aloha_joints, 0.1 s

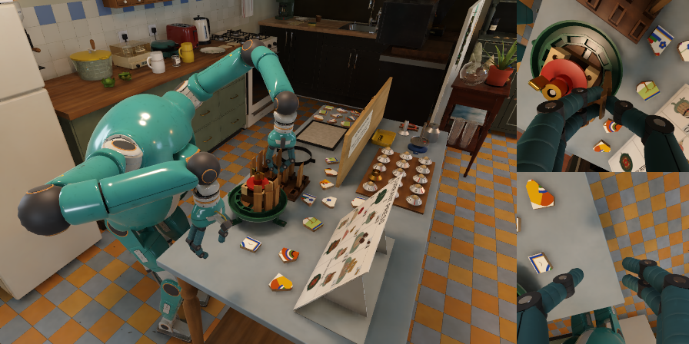R joints 92 105 -60 123 -71 91 -16, 375 -356 185, 1 0 -100, -52 -86 0, 45, tips 0 -32 145, 12 31 147, -12 31 147. L joints 143 40 -112 87 -46 72 73, 478 10 201, -5 -2 -100, 97 23 -5, 0, tips 0 9 144, 12 -7 146, -12 -8 146. Torso joints 435. Base. Camera 622 -883 803, -19 80 -57, 97 24 1
[2.503, 0.691, -1.956, 1.512, -0.808, 1.261, 1.274, 0.00, 0.000, 0.009, 0.144, 0.012, -0.007, 0.146, -0.012, -0.008, 0.146, 1.611, 1.827, -1.048, 2.149, -1.239, 1.587, -0.276, 0.36, 0.000, -0.032, 0.145, 0.012, 0.031, 0.147, -0.012, 0.031, 0.147, 0.435, 0.000, 0.000, 0.000]

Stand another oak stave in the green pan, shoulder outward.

[2.498, 0.691, -1.956, 1.514, -0.811, 1.255, 1.273, 0.00, 0.000, -0.013, 0.131, 0.012, 0.013, 0.136, -0.012, 0.009, 0.137, 1.610, 1.827, -1.048, 2.149, -1.240, 1.586, -0.276, 0.36, 0.000, -0.031, 0.145, 0.012, 0.031, 0.147, -0.012, 0.031, 0.147, 0.436, 0.000, 0.000, 0.000]
